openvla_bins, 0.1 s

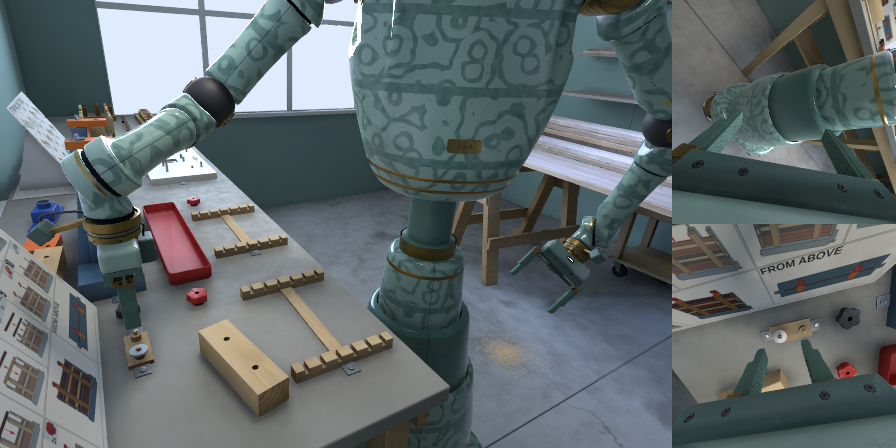R -304 126 610, -4 92 40, -49 -36 79, 48. L 479 159 1001, -75 66 -4, -66 -73 17, 110. Base. Camera 1258, 4 -92 -39

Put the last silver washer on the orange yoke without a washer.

129 131 127 128 128 128 110 128 128 128 128 128 128 255 128 128 128
